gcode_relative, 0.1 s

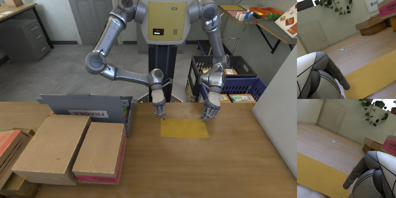R 548 -9 26, 38 21 -90, 93 -8 37, 10, tips 15 32 134, 16 69 136, 7 47 80, -11 44 71. L 555 208 27, 33 -29 -90, -93 7 -36, 10, tips 15 -32 134, 16 -69 136, 7 -47 80, -11 -44 72. Base. Camera 1099 -71 682, -72 -3 -69, -3 100 -1

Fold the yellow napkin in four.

T1 G91 G1 X-3.4 Y0.1 Z2.0 A0.0 B0.0 C0.0 S9.7
T2 G91 G1 X-3.3 Y0.1 Z1.6 A0.0 B0.0 C0.0 S10.0
